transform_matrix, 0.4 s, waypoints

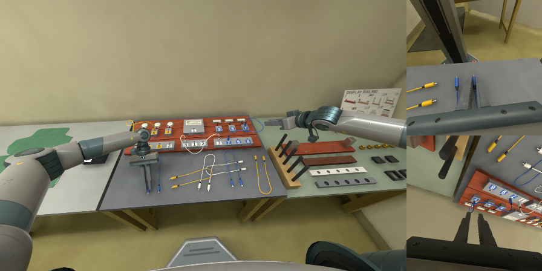R 650 -399 209, 70 26 -67, -33 94 2, 21. L 434 246 17, -70 -6 -71, -9 100 1, 11. Base. Camera 135 -7 686, 68 -5 -73, -8 -100 0
right matrix: -0.635 -0.331 0.698 0.650 -0.207 0.943 0.260 -0.399 -0.745 0.020 -0.667 0.209; gripper: 0.021
left matrix: -0.705 -0.088 -0.704 0.434 -0.066 0.996 -0.058 0.246 0.707 0.005 -0.708 0.017; gripper: 0.011
base: 0.000 0.000 0.000

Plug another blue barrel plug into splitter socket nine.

right matrix: -0.636 -0.332 0.696 0.650 -0.213 0.943 0.255 -0.399 -0.741 0.014 -0.671 0.209
left matrix: -0.705 -0.097 -0.703 0.434 -0.066 0.995 -0.071 0.246 0.706 -0.004 -0.708 0.042; gripper: 0.000
base: 0.000 -0.001 -0.001
